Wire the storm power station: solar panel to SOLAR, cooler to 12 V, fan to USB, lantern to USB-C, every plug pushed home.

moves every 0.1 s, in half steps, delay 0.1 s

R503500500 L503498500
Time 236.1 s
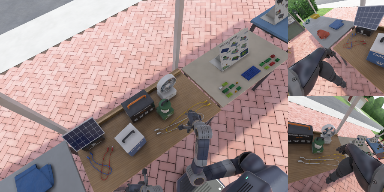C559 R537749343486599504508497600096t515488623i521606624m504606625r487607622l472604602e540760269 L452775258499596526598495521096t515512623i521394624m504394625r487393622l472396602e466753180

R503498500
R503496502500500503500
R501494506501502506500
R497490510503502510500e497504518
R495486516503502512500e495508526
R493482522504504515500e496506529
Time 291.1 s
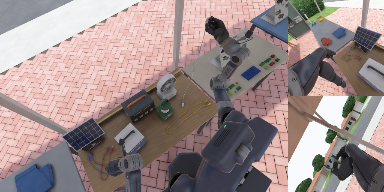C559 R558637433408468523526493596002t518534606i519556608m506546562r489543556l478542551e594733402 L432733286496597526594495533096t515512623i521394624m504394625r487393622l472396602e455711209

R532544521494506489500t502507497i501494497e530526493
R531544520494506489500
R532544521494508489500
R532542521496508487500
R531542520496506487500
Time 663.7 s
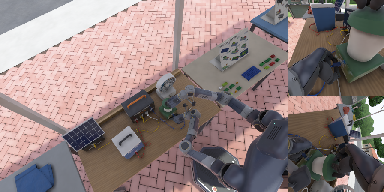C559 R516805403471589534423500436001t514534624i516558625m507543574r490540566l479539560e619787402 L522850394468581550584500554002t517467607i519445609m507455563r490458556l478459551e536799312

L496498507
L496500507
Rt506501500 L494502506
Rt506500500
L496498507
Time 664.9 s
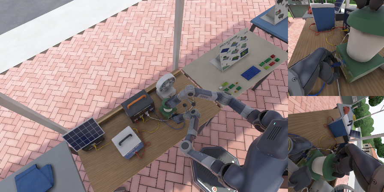C559 R516805404472589535423500436001t515535624i516559626m507543574r490540566l479539560e619786402 L522850395468581550584500554002t516467607i519445609m506455563r490458556l478459551e537799312

Rt506500500 L506504492
L506504489
L506502492
hold
hold
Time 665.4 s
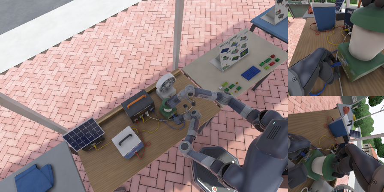C559 R516805404471589535423500436001t515535624i516558626m507543574r490540566l479539560e619786402 L523850393468581550584499554002t517467607i518445609m507455563r490458556l478459551e536800311

Rt506501501
Ri499500500
hold
Ri500501500
Rt505500500
hold
hold
Rt505500500
hold
hold
Rt505500500
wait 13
Rt504500500
hold
hold
hold
hold
hold
Rt504500501
hold
L499500499501500501500
L499500499504500504500
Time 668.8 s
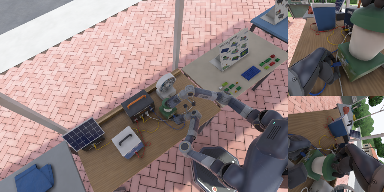C559 R516805404471589535423500436000t515535624i516558625m507543574r490540566l479539560e619786402 L524850393468581550584500554002t517467607i518445609m507455563r490458556l478459551e536800311

L500500500506500506500
L499500501510502507500
L497500503511502509500
L497502503508500506500e506514494
L497500506504500504500
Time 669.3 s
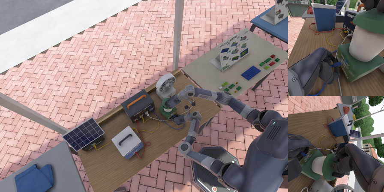C559 R516805404472589535423500436000t515535625i516558625m507543574r490540566l479539560e619786402 L523850393464575556585501553002t517467607i518445609m507455563r490458556l478459551e536802310

L496500507
L494498506
L496498504
hold
Rt505500500
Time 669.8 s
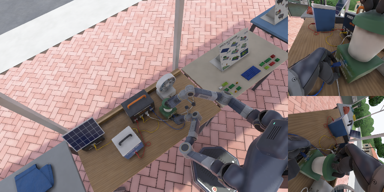C559 R516805404472589535423500436000t515535625i516558625m507543574r490540566l479539560e619786402 L522850394463573557585501553002t517467607i518445609m507455563r490458556l478459551e537803310

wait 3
L496498504
hold
Rt505500500 L494498506
L494500506
L494498506
hold
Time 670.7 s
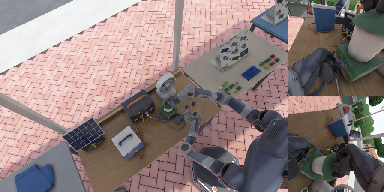C559 R516805404472589535423500436001t515535624i516558625m507543574r490540566l479539560e619786402 L522850395463573557585502553002t516467607i518445609m507455563r490458556l478459551e537803310

hold
hold
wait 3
L494498508t504479487i505523484
L493498510t504477485i506524481
L493496510i506525481r499499500
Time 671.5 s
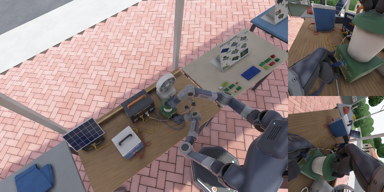C559 R516805404471589535423500436001t515535624i516558625m507543574r490540566l479539560e619786402 L522850395463573557585502553002t516467606i519445609m507455563r490458556l478459551e537803310

Rt505501500 L493494510
hold
L494494511
L494496511
hold
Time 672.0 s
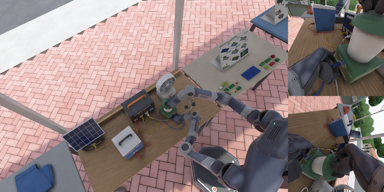C559 R516805404472589535423500436001t515535624i516558625m507543574r490540566l479539560e619786402 L522850395463573557584501553001t515466606i519445608m507455563r489457556l478459551e537803310

Rt505501500 L494500508
hold
L494502511
Rt505502500
hold
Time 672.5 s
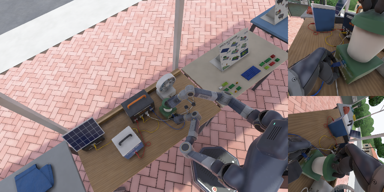C559 R516805404472589535423500436001t515535624i516558625m507543574r490540566l479539560e619786402 L522850395463573557584501553001t515466606i519444608m506455563r489457556l478459551e537803310

hold
Ri499500500 L494498508
L494496508
hold
hold
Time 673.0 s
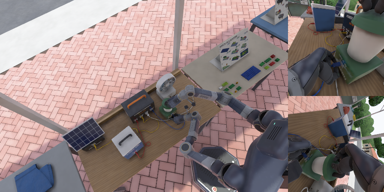C559 R516805404472589535423500436001t515535624i516558626m507543574r490540566l479539560e619786402 L521850395463573557585501553001t515466606i519444608m506455563r489457556l478459551e537803310

hold
L497496511
L500494514
hold
Rt505502500 L498498513
Ri500499500 L498500510
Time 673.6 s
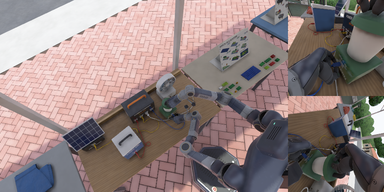C559 R516805404472589535423501436001t516535624i516558626m507543574r490540566l479539560e619786402 L522850396463573557584501554001t515466606i519444609m506455563r489457556l478459551e538803311

Rt504502500i500499500 L497500508
Ri500500499
Rt504503500i500501500 L496500507
Ri500501500 L496498507
L497496508
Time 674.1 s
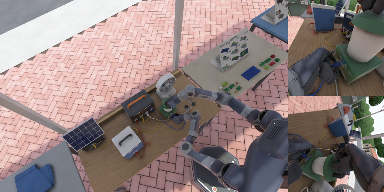C559 R516805404472589535423501436000t516535625i516558625m507543574r490540566l479539560e619786402 L522850396463573557584501553001t515466606i519444608m506455563r489457556l478459551e538803311

hold
hold
Rt503502499
hold
hold
Rt503502500
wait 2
R499516501 L498498507499498499500
Re504502501 L500498506497494497500
